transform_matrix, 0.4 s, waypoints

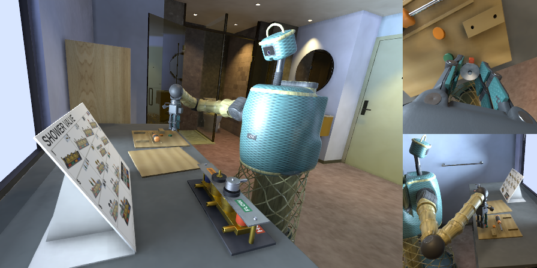R 423 -458 63, 0 -1 -100, -82 -57 1, 36. Base. Camera 1075 663 364, -60 -76 -25, -80 60 9
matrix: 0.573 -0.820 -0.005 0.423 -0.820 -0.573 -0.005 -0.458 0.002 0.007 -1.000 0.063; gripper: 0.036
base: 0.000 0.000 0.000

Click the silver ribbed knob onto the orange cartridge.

matrix: 0.165 -0.986 -0.002 0.465 -0.986 -0.165 0.003 -0.331 -0.004 0.002 -1.000 0.084; gripper: 0.028
